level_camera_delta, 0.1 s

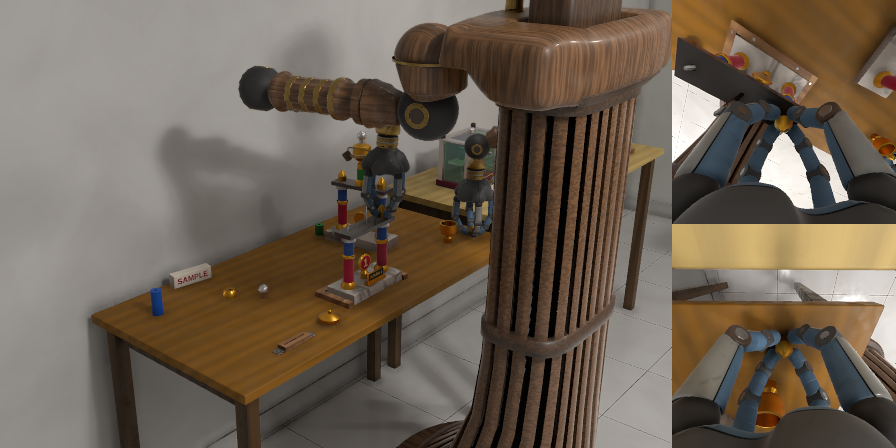R 442 974 2483, 0 100 0, 7 0 -100, 24, tips 0 -21 179, 21 -1 179, 0 22 179, -22 0 179. L 125 778 2145, -6 100 -7, -57 2 82, 22, tips 0 20 179, 22 1 179, 1 -22 178, -20 -1 177. Base. Camera 1713, 0 36 93, 100 1 0

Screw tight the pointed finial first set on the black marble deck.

R500500500500500500485t500504498i496500498m499495497r505500498 L500499499497547497485t500491495i489501494m500508496r507500497 B500500500
